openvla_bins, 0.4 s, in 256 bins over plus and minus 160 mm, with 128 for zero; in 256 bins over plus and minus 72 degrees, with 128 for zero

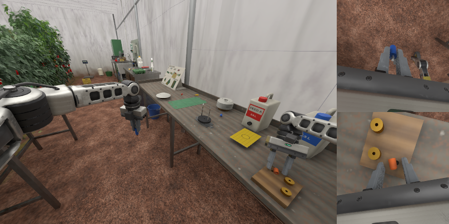R 442 231 458, -27 96 5, -83 -26 48, 38. L -161 84 565, -1 88 48, 95 16 -27, 15. Base. Camera 458, 0 -88 -48

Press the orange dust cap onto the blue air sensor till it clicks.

128 128 128 128 128 128 0 128 128 128 128 128 128 0 128 128 128
